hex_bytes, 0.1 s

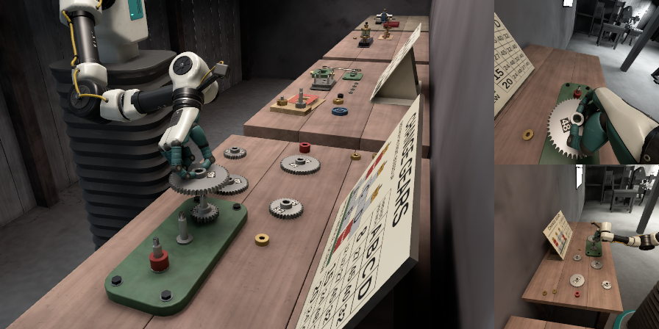R -103 358 691, 36 90 -25, -58 1 -82, 13, tips 17 27 108, 18 65 109, 6 45 63, -10 43 56, -22 42 51. Base. Camera 1354, -1 44 90, 100 3 0

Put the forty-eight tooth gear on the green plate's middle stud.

8098B98407A480488AFFF800800800800800800800800800800800800800800800800800800
